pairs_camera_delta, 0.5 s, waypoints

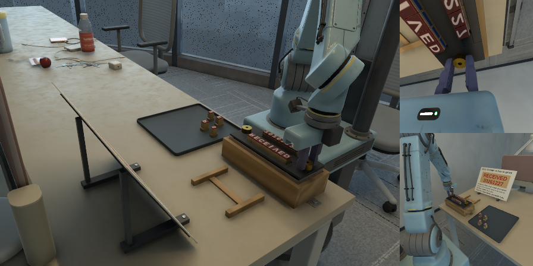R 235 57 688, -4 87 49, 86 -22 46, 23. Camera 1211, 5 -87 -49

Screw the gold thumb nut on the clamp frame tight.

position x=-1 y=+7 z=-10 rotation rx=-2.5 ry=+55.9 rz=+32.2 grip=-4
